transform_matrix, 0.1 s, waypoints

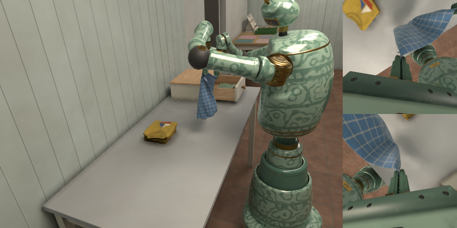R 418 -96 1076, 14 28 -95, 90 -43 1, 2. L 414 94 1161, -1 1 -100, -75 -67 0, 2. Base. Camera -34 1318 1558, 44 -79 -43, -89 -44 -9
right matrix: 0.403 0.905 0.139 0.418 0.859 -0.426 0.283 -0.096 0.315 0.005 -0.949 1.076; gripper: 0.002
left matrix: 0.666 -0.746 -0.007 0.414 -0.746 -0.666 0.011 0.094 -0.012 -0.002 -1.000 1.161; gripper: 0.002
base: 0.000 0.000 0.000

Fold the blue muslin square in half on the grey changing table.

right matrix: 0.327 0.941 0.089 0.409 0.907 -0.338 0.252 -0.099 0.267 -0.002 -0.964 1.080; gripper: 0.005
left matrix: 0.565 -0.825 -0.008 0.405 -0.825 -0.566 0.016 0.098 -0.018 -0.002 -1.000 1.154; gripper: 0.000
